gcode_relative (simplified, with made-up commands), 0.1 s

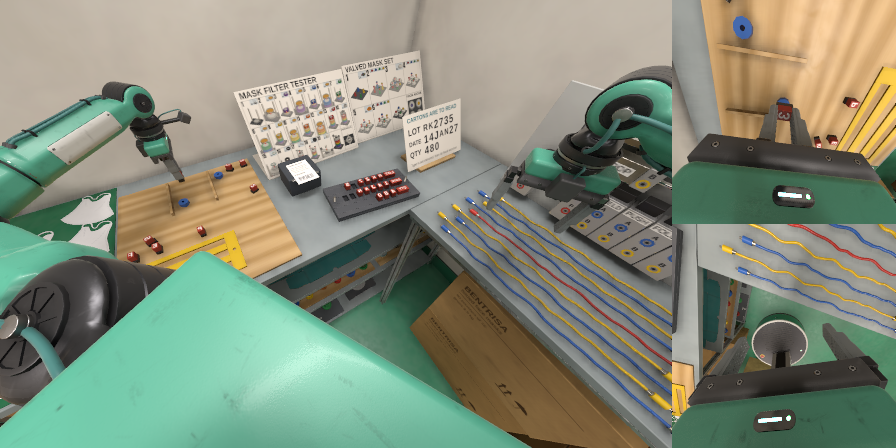R 560 -142 232, 0 0 -100, 0 -100 0, 110. L 362 733 130, -1 0 -100, -52 -85 0, 19. Base. Head 29 51. Camera 120 40 564, 55 31 -78, 49 -87 0

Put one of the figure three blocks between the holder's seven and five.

T2 G91 G1 X15.8 Y-21.6 Z0.1 A0.0 B0.0 C-0.4 S0.0
